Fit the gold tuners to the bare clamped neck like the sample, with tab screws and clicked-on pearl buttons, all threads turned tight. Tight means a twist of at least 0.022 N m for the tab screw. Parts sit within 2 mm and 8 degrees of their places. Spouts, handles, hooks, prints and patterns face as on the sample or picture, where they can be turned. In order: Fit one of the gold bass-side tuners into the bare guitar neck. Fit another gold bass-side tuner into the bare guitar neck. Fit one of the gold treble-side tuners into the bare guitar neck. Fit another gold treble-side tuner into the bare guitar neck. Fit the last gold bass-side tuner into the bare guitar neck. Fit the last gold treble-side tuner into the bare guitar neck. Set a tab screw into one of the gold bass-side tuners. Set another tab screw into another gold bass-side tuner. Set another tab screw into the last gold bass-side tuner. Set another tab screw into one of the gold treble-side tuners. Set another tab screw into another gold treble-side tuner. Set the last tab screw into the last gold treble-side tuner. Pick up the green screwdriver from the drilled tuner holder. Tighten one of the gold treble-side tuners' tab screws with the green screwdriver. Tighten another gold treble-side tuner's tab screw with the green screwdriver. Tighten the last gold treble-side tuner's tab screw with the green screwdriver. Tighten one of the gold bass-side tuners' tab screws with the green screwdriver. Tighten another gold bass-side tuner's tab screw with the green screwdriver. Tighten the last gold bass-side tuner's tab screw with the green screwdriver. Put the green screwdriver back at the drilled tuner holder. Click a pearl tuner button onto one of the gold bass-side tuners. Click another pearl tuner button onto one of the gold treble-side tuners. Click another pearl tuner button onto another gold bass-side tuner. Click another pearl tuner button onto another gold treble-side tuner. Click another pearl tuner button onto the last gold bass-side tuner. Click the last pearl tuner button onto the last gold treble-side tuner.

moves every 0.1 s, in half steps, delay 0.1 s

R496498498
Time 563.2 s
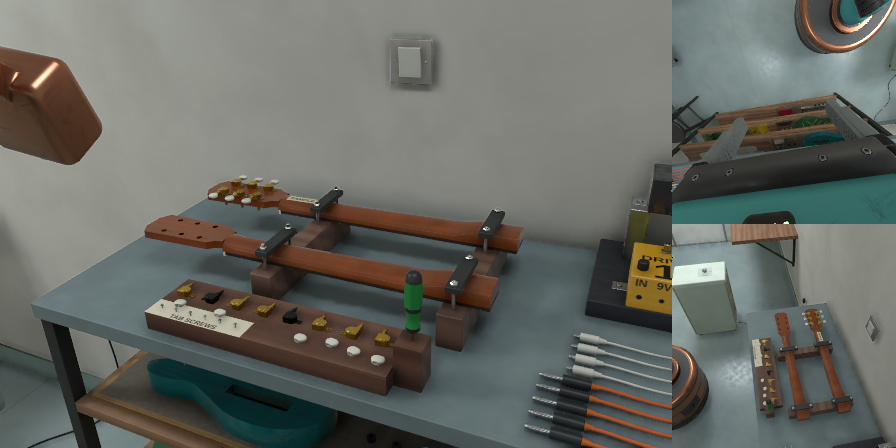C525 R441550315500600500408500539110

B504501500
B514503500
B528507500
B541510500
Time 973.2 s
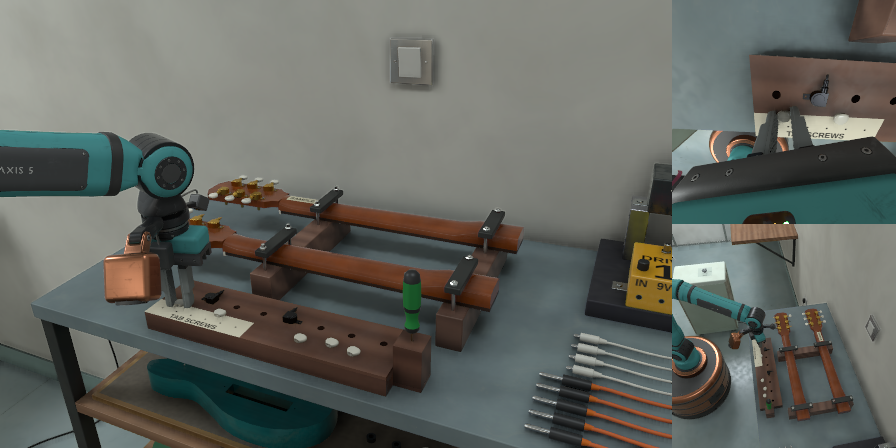C525 R433628459499600500599501483019

R499498499
R499498499500500500494
hold
hold
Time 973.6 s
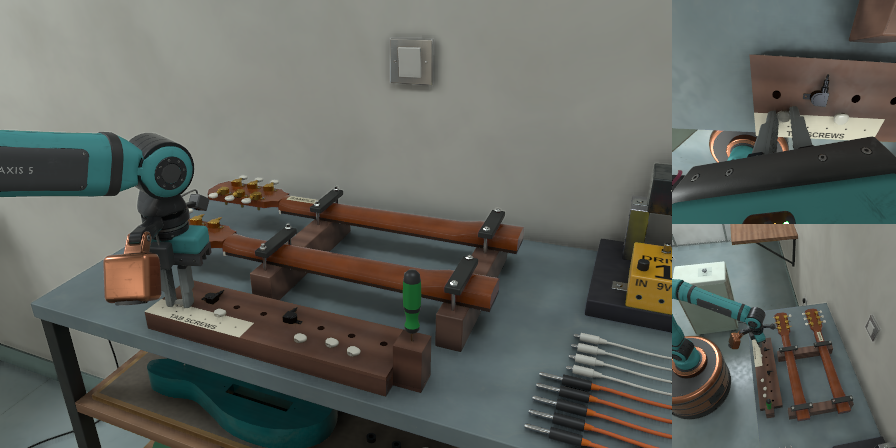C525 R433628459499600500599501483018

hold
R497490500
R497482500500496500500
R496476501500488500500
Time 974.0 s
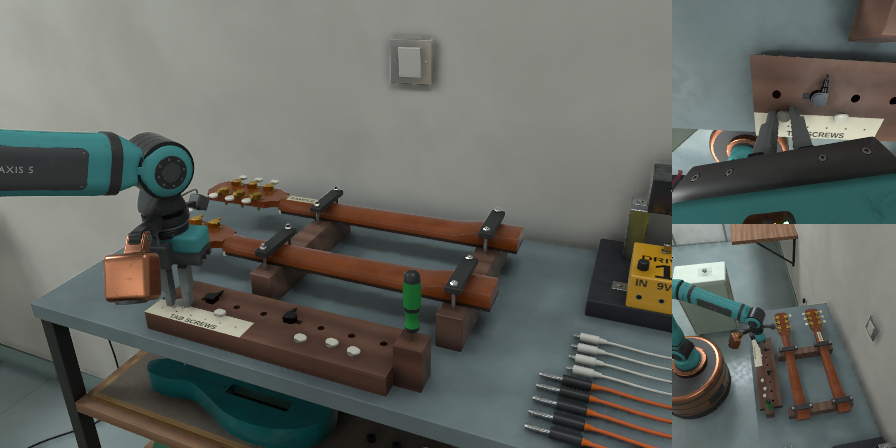C525 R433627459499600500599501484018

R494474503500478500500
R491472508500468500500
R490472512501462499500
R488474517501458499500
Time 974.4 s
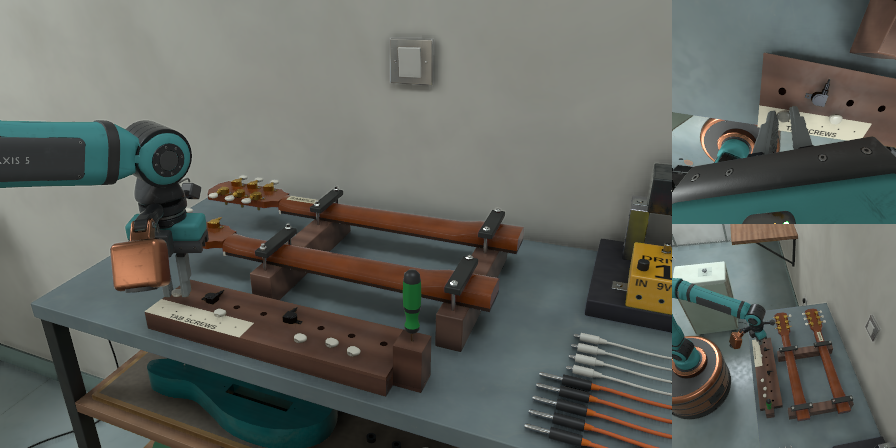C525 R432622461499600500600501502018

R487478518500456500500
R485480519500456500500
R485482519500456500500
R487484518501456499500
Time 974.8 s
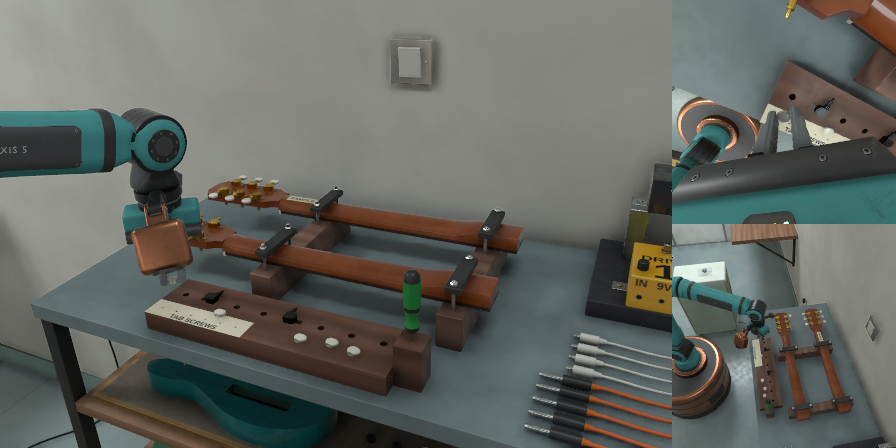C525 R430619464499600500595501530018

R487484518501456499500
R485486519500456500500
R485486519500454500500
R485486519500454500500
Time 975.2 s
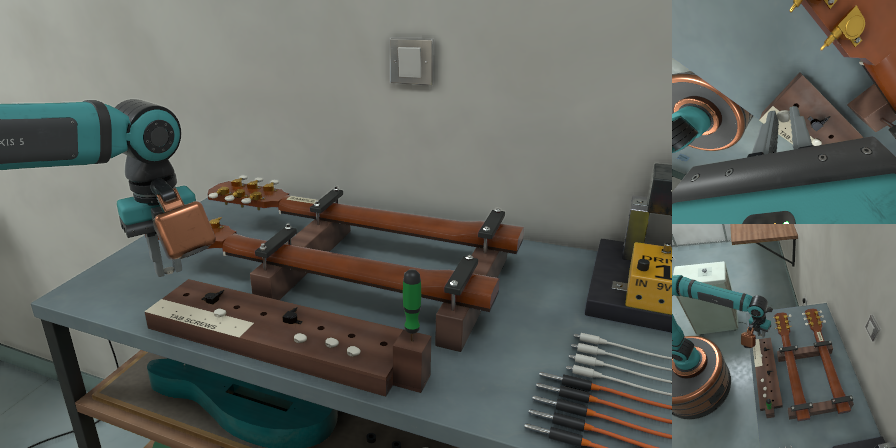C525 R428617468499600499583501556018

R487486518501456499500
R485488519501456499500
R485488519500456500500
R485488519500456500500
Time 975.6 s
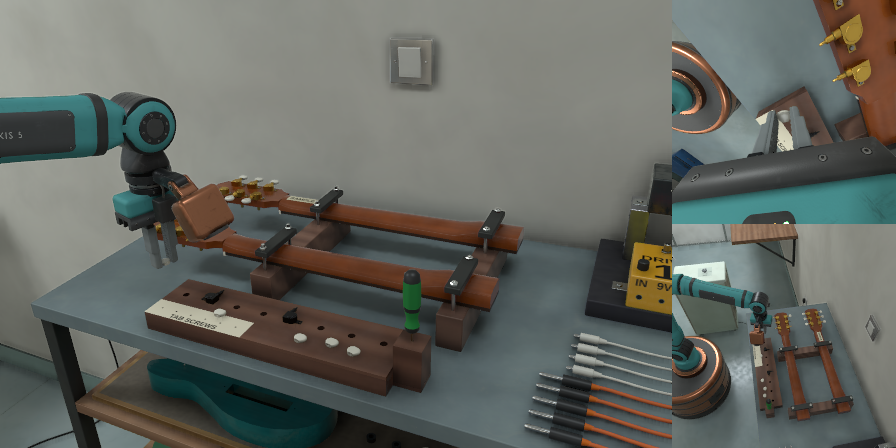C525 R425615472500600499563500577018

R487488518500456500500
R487488518500456500500
R485488519500456500500
R485490519501456501500
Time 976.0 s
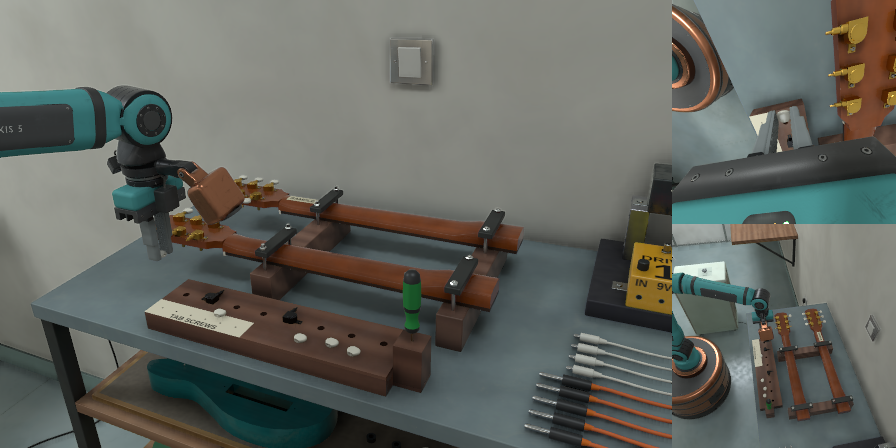C525 R423613475500600499539501592018

R484490518503456500500
R485490516501456499500
R485490519501456499500
R485490519500456500500
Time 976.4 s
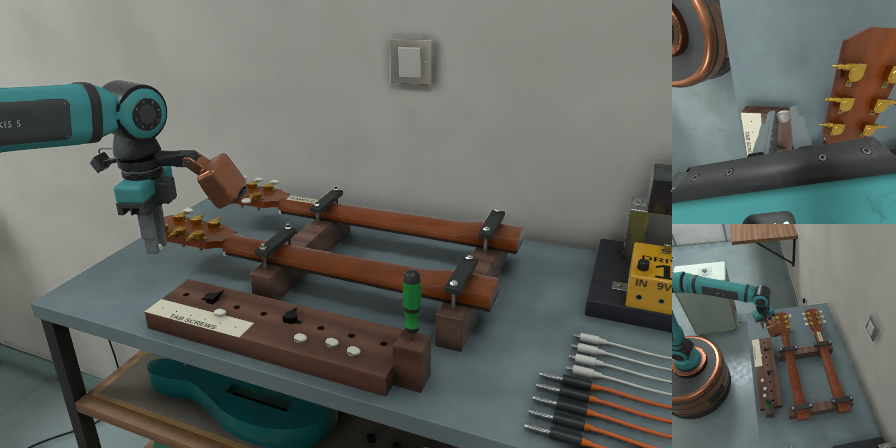C525 R421612479500600500511500599018

R485490519500456500500
R487490518500456500500
R487490518500456500500
R485492519500456500500
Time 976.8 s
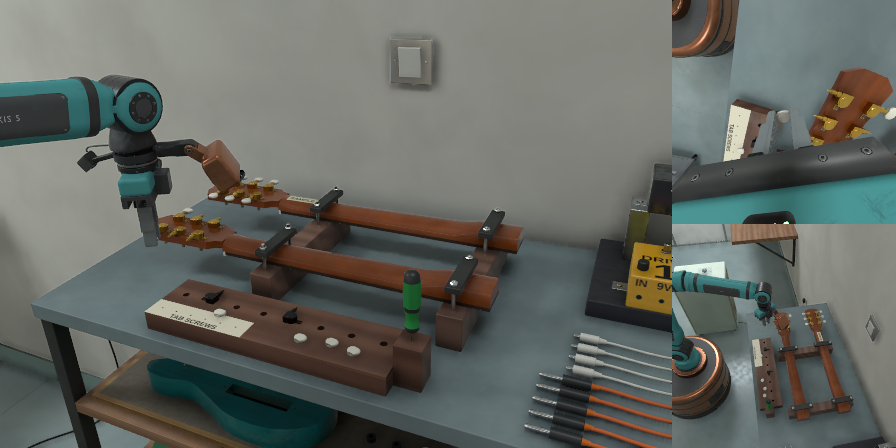C525 R418610482500600499482501598018

R485494519501456501500
R485494519501456501500
R487494518500456500500
R485494519501456499500
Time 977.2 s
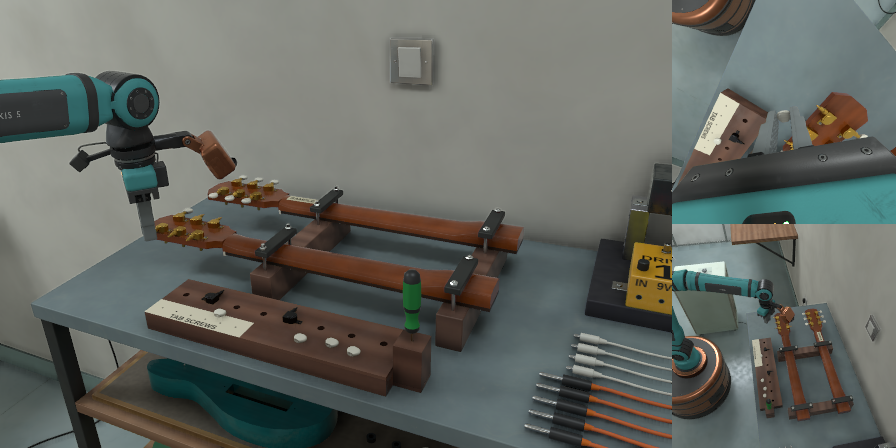C525 R416609486500600499455501589018

R485494519501454499500
R485496519500454500500
R487498518500456500500
R487502518501456501500
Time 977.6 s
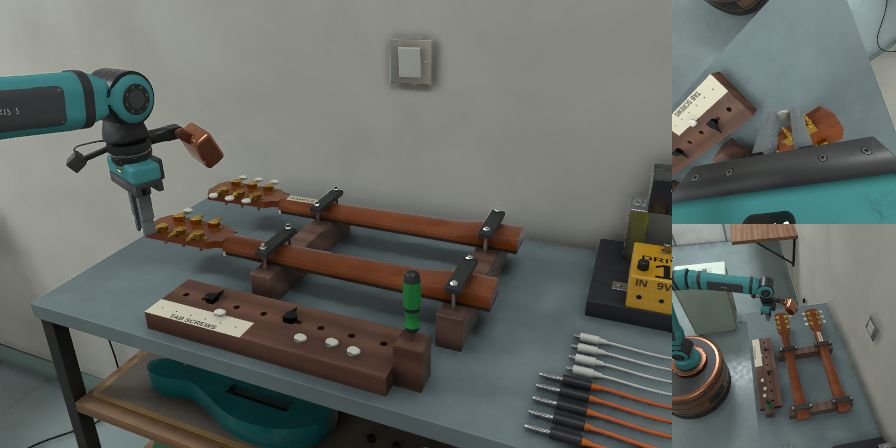C525 R414609490501600499431501572018

R487504518501458501500
R488508517500462500500
R490512512500468500500
R493514507500476500500
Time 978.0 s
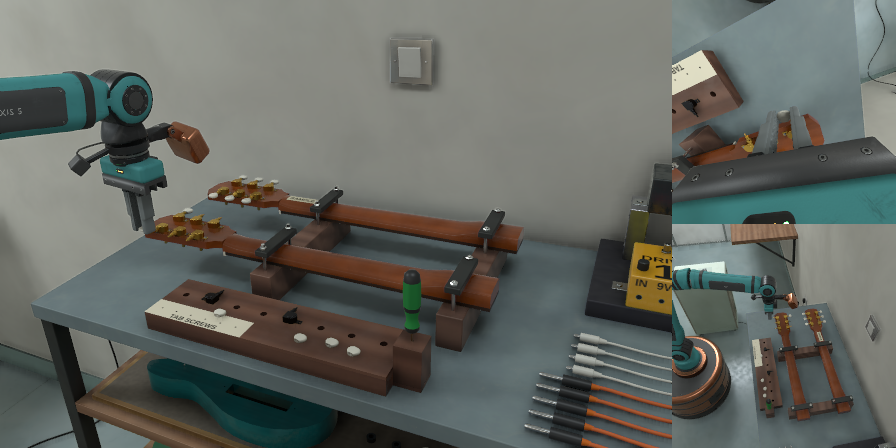C525 R412611493500600500415501553018

R496514501500484500500
R497514500
R499512499
hold
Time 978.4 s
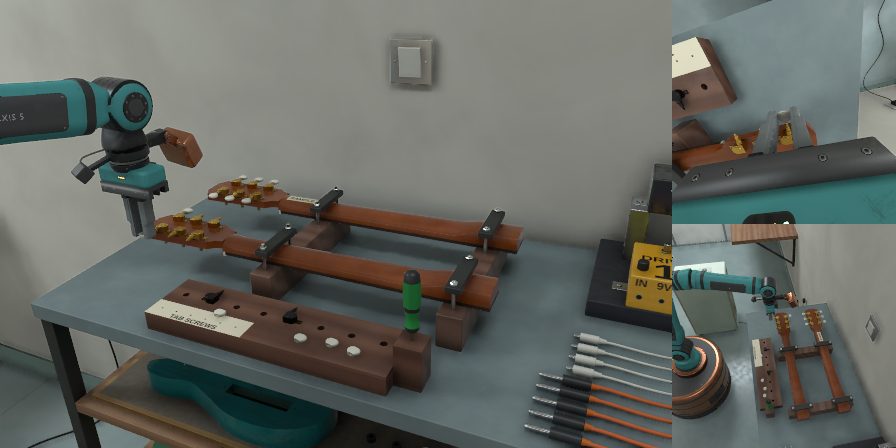C525 R411614494500600500411501546018

hold
R499498499500498500500
hold
hold
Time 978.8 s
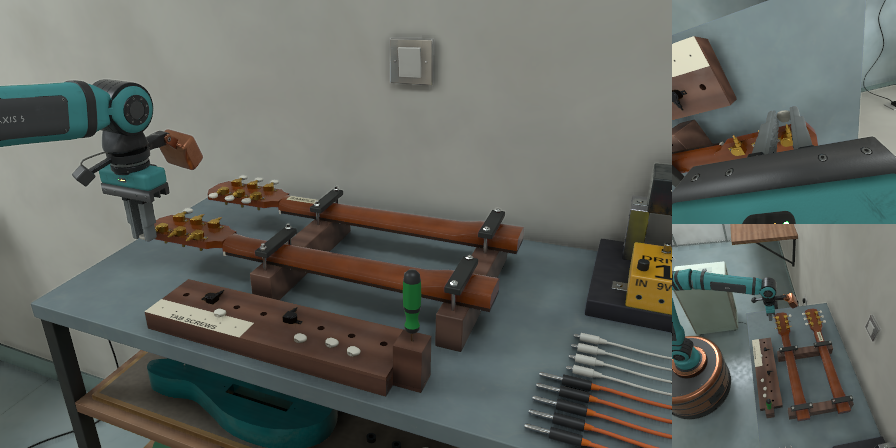C525 R411614494500600500411500546018

R500498503
R501498504
R503498509
R503496509
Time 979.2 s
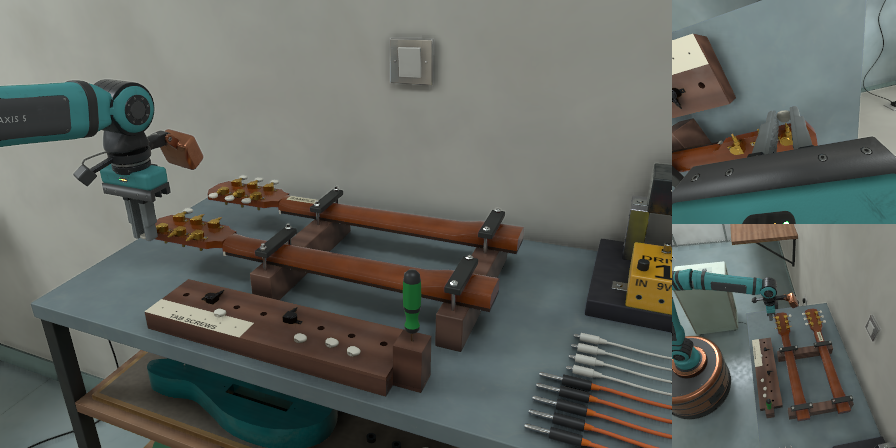C525 R412614495500600500411500546018

R503496506
hold
hold
R499498499
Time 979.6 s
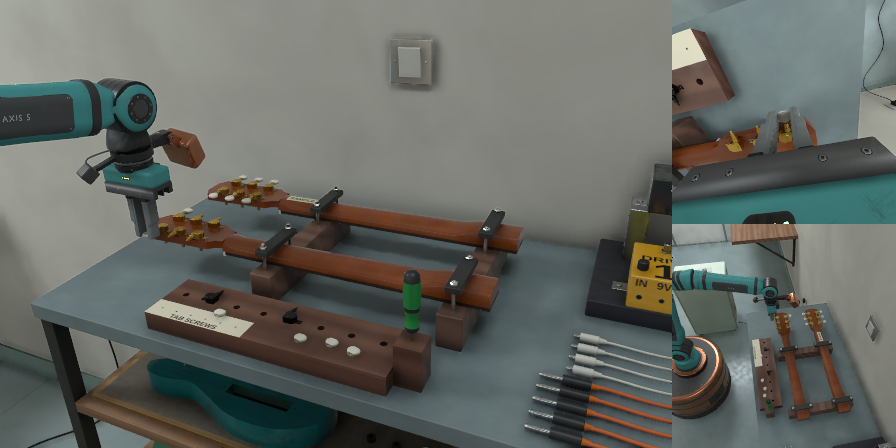C525 R412614496500600500411500546018

hold
hold
R500498500500492500500
R500498503500486500500
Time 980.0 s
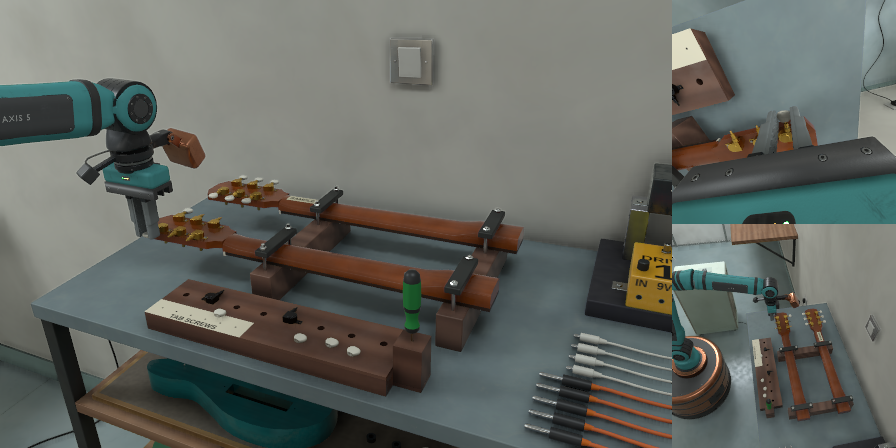C525 R412614496500600500410500544018

R503496506501486499500
R503496509501494499500
R501498507500506500500
R500498506501516499500
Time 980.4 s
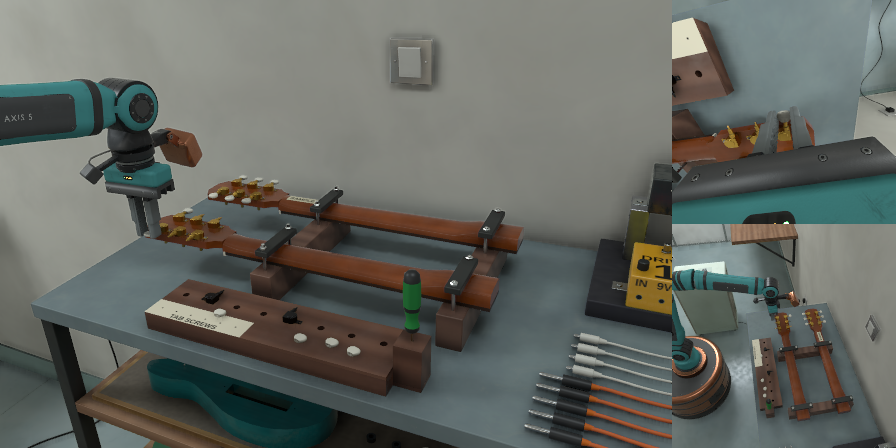C525 R413614496500600499409501541018

R500498506501522499500
R500498506504522499500
R500498506503516500500
hold
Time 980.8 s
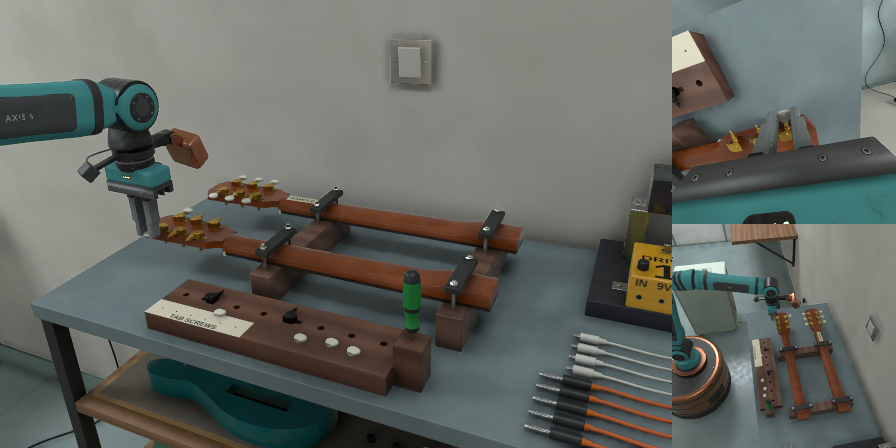C525 R412614496500600499414500550018

R501498504
hold
hold
R500498503503494497500
